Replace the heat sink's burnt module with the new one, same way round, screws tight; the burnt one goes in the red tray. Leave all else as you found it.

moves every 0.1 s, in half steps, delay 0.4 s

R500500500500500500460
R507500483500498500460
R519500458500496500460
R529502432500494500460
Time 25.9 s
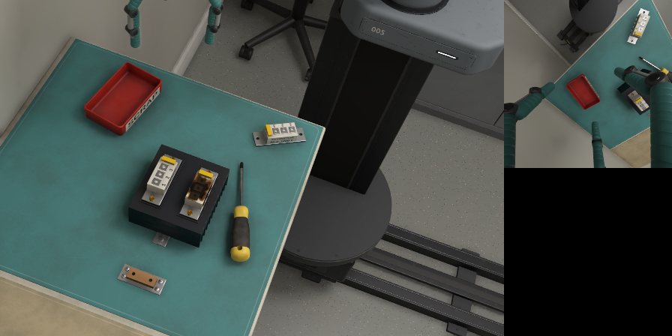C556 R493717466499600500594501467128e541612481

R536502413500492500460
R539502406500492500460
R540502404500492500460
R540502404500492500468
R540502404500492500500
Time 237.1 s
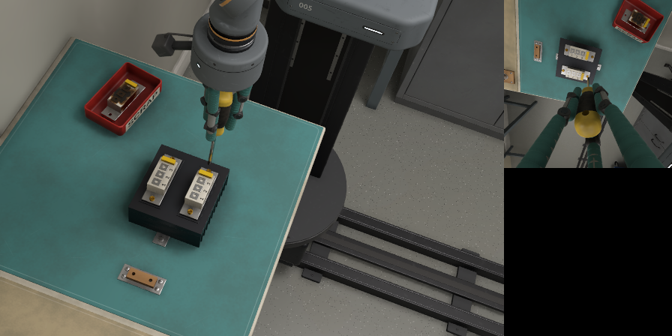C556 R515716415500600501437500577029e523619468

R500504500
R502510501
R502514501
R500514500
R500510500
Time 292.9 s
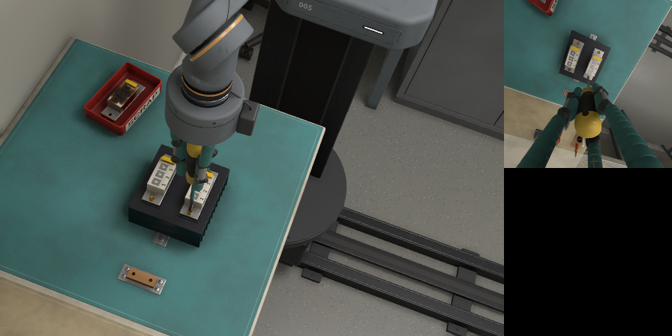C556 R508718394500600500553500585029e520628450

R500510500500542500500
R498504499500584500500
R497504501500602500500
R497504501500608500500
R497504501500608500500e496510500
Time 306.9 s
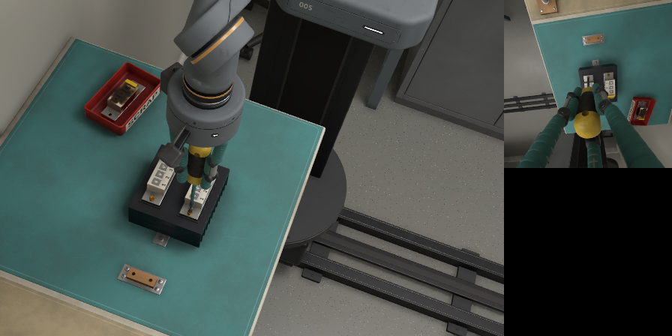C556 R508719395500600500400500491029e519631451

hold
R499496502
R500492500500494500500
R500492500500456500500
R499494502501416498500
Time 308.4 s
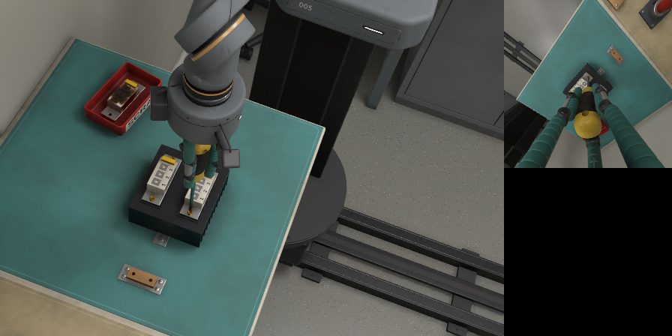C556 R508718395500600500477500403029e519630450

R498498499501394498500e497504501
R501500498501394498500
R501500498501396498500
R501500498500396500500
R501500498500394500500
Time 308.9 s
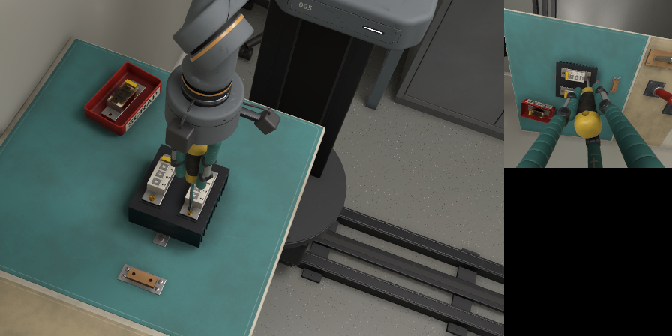C556 R507718395500600500570501428029e519629450

R501498498501394498500
R501498498501394498500
R501500498500396500500e500506500
R500500500500396500500
R502500501501394498500
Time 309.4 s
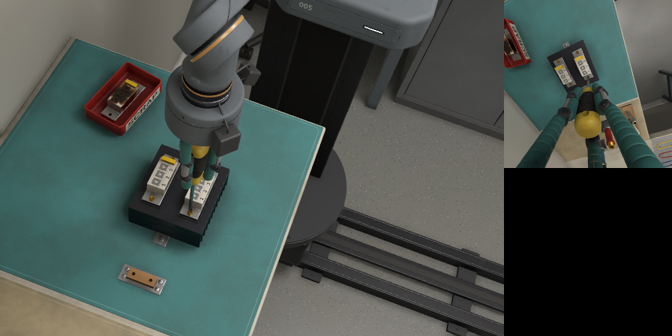C556 R508718394500600500598500521029e519629450

R503500499501394498500
R503502499500402500500
R502506501500440500500
R499510502500486500500
R497508501500542500500
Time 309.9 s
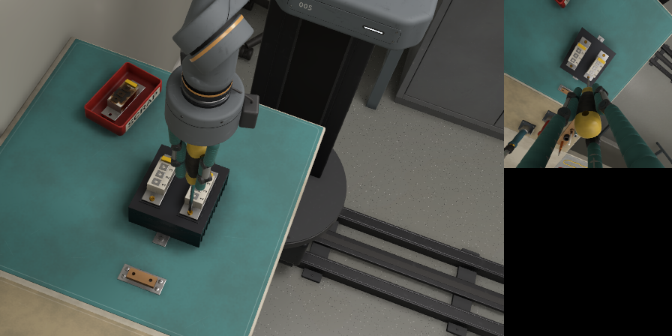C556 R508718394500600500535500594029e520629449

R497504501500584500500
R498504499500602500500e497506501
R498504499502608501500
R499504502500608500500
R499504502499606502500
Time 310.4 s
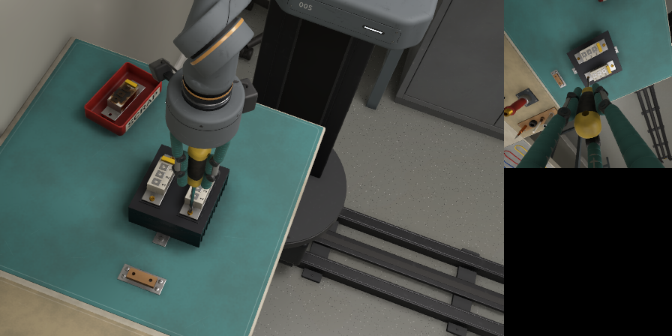C556 R508720394500600500522500598029e520629449

R499504502500608500500
R497504501502608501500e497508501
R499504502502606501500
R499504504499606502500
R499504504499608502500
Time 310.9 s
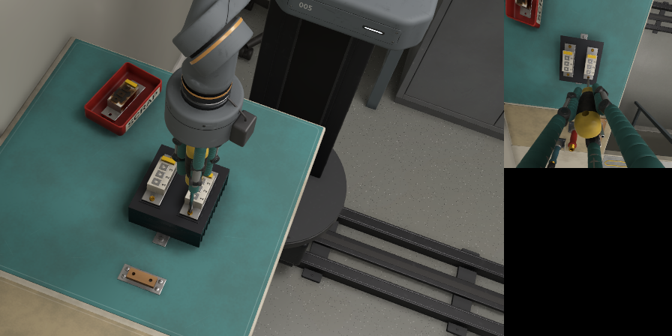C556 R508720394499600499594501535029e519629450

R499504502500608500500
R499504502502606501500
R501504503502608501500e499506502
R501504503501608503500
R501504503500606500500
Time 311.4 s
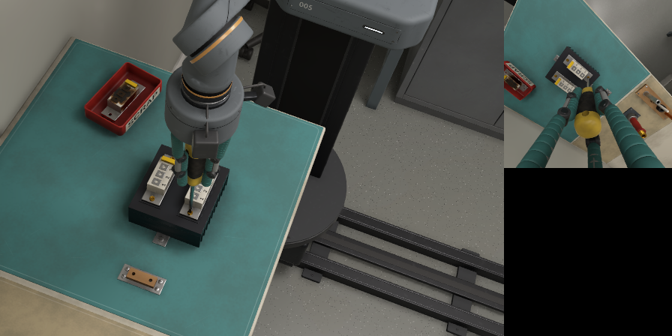C556 R508720395500600500580500440029e519630450

R501504503500606500500
R502504501502608501500
R502504501502608501500
R502504501502606501500e499510502
R502504501502606501500
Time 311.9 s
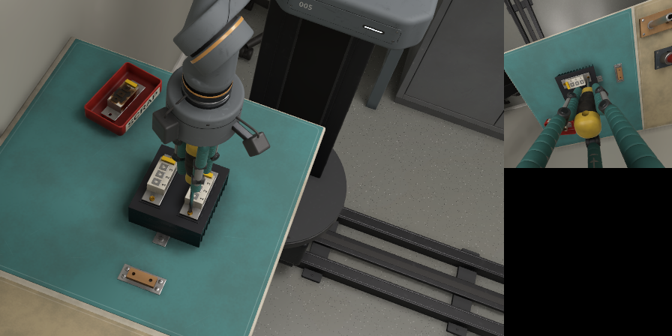C556 R508720395500600500492500400029e519630451

R500504500500606500500
R500504500500606500500
R501504498502600501500
R501504498502562501500
R500504500502522501500
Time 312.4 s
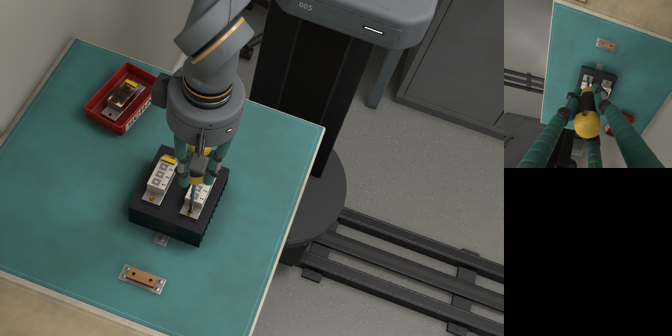C556 R508720395500600500412500453029e519631451

hold
hold
R499498502
R499492502500494500500
R501490503500456500500
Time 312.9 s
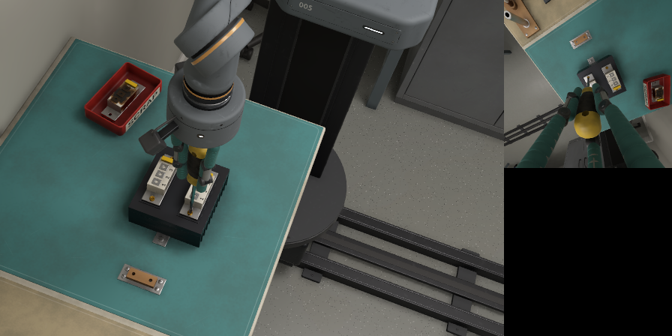C556 R508720395500600500400500509029e519631450

R501494503501416498500
R500500500501398498500
R498500499500396500500e499504502
R497500501500396500500
R497498503499394497500
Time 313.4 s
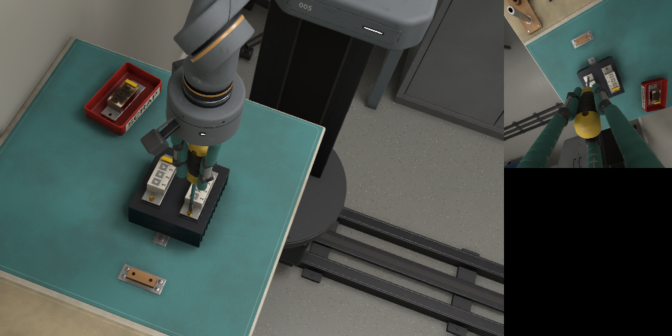C556 R508718395500600500401500486029e519630451

R498500499499394497500
R499500497500396500500
R500500500500394500500
R499500502500394500500
R498498499501396498500
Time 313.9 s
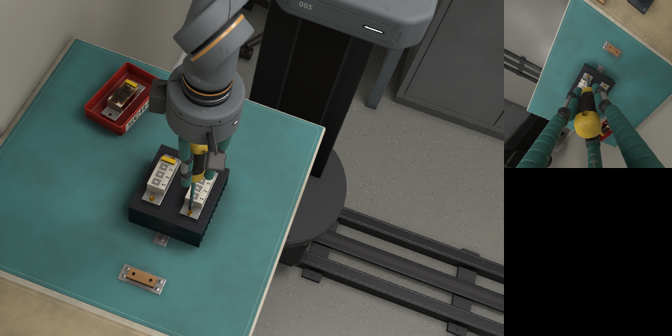C556 R508718395500600500458500409029e519630451

R497498497501396498500e498504499
R499500497500394500500
R500500500500394500500
R500498500501396498500
R499500497501396498500
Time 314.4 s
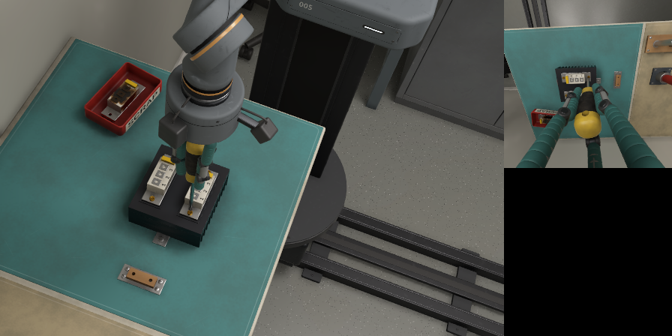C556 R508718395500600500554500416029e519629450

R499500497500394500500
R503500499500394500500
R503500499500394500500e500506500
R501500498501396498500
R500500500501396498500
